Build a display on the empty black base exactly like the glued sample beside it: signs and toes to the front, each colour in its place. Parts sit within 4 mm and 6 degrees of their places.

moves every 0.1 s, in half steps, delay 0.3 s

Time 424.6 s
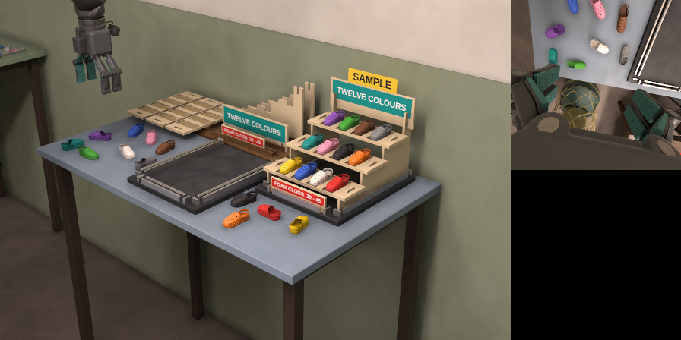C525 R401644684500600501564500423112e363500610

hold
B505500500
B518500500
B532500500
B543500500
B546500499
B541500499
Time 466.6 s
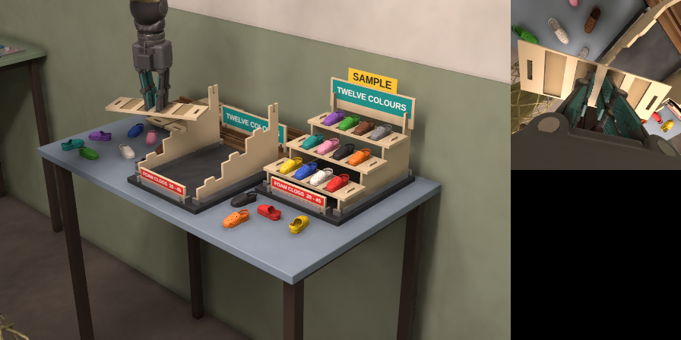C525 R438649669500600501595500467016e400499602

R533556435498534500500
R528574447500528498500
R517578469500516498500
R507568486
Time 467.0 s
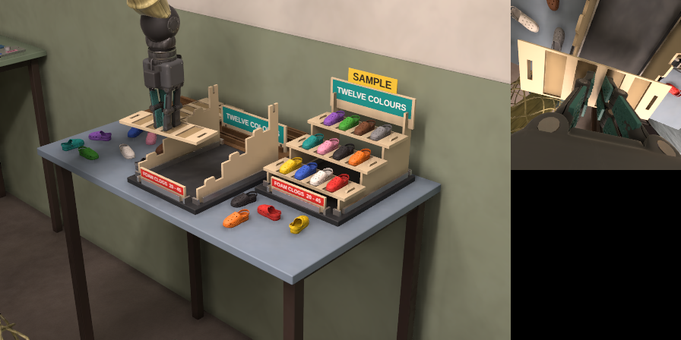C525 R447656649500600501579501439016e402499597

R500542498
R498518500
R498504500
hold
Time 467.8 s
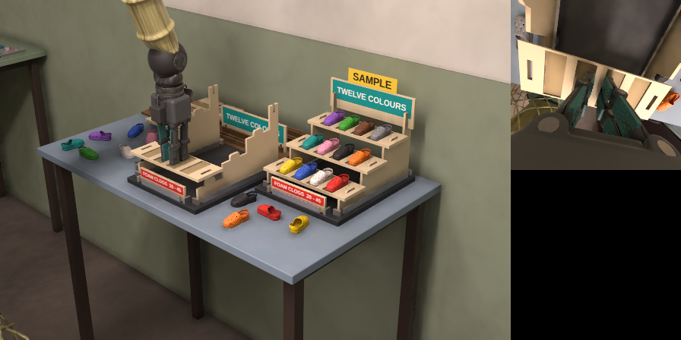C525 R450673643501600501573500431016e412507605

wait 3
R502502502500502500500
R504504504
R506506506
R506506506
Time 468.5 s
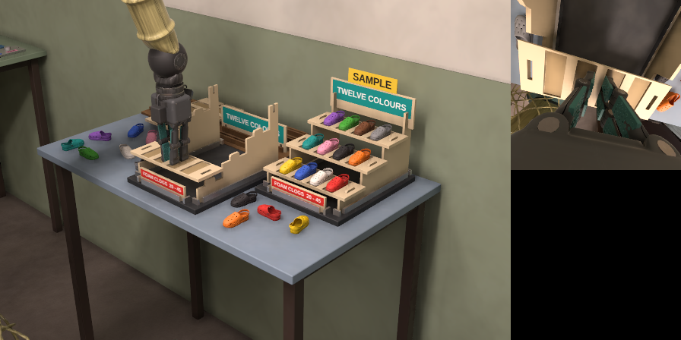C525 R450673643501600501573500431016e412507605

R504506504500502500500
R502506504
R500504502
R500504500
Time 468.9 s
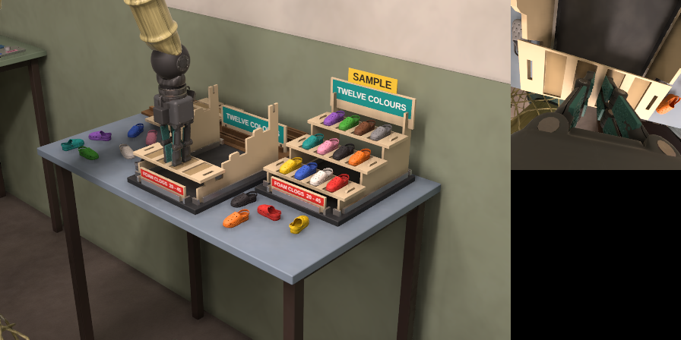C525 R451674644501600501572500431016e413508606

R500504500
R500504500
R500504500
hold
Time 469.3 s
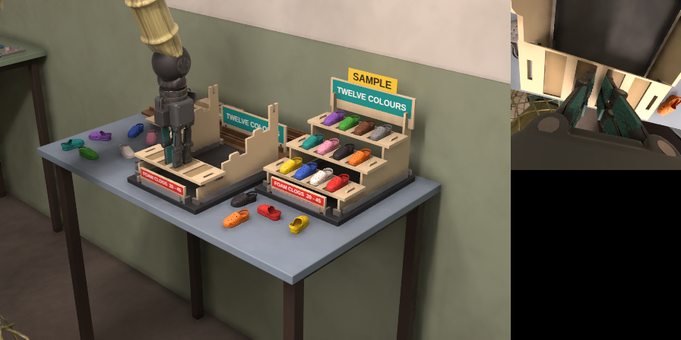C525 R452676644501600501571500430016e414509607

hold
R498500500
hold
hold
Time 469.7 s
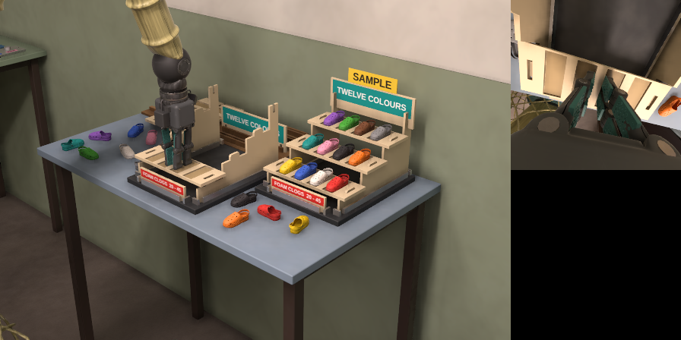C525 R452676644501600501571500430016e415510608

hold
hold
hold
R500506502
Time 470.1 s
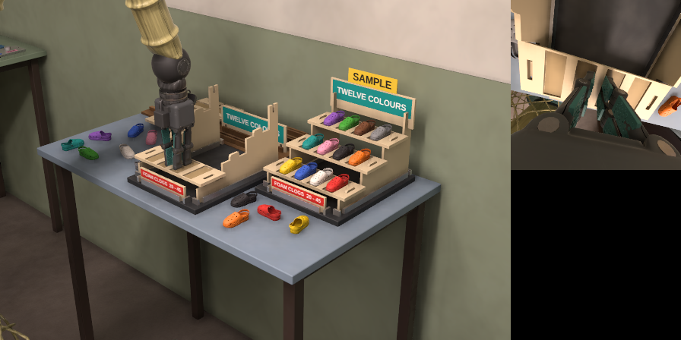C525 R452676644501600501572500430016e415510608

R500512502
R500512502
R500506500
R500502500
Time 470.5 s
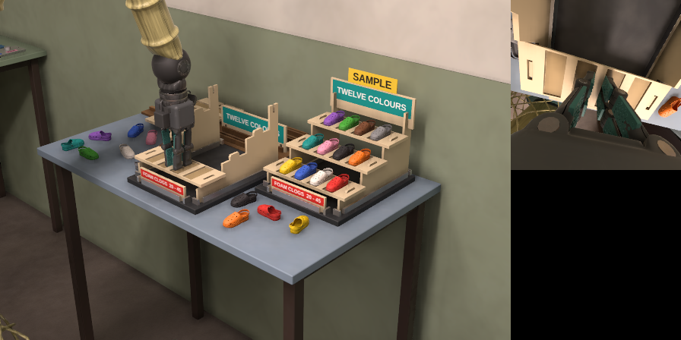C525 R452677644501600501572500430016e415510609

hold
hold
R500500500500500500510
R500500500500500500504
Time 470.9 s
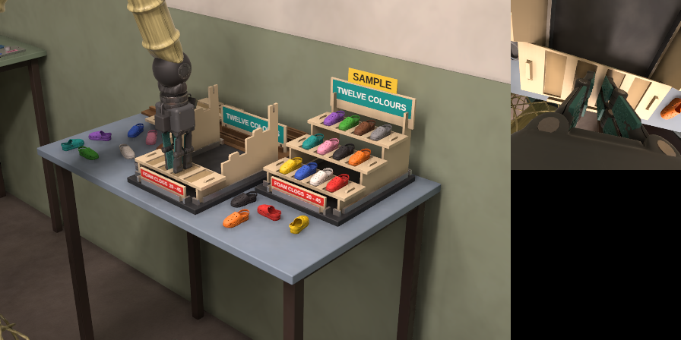C525 R452679644500600501571500430016e416511609

hold
hold
hold
hold
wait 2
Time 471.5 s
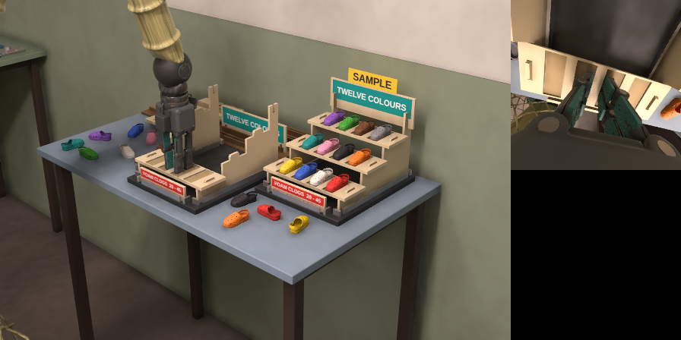C525 R452679644500600501571500430020e416512609

R498484502
R498466504500498500500
R491444518500490500500
R481430535500480500500
R474436559500470500500
R467452579498464500503
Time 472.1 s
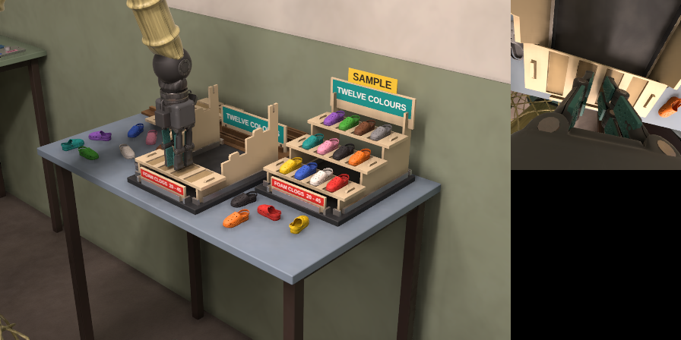C525 R452675645500600501572500430020e414509608

R466470591498462500500
R466484597500460500503
R468492597502460500500
R472498597500460502503
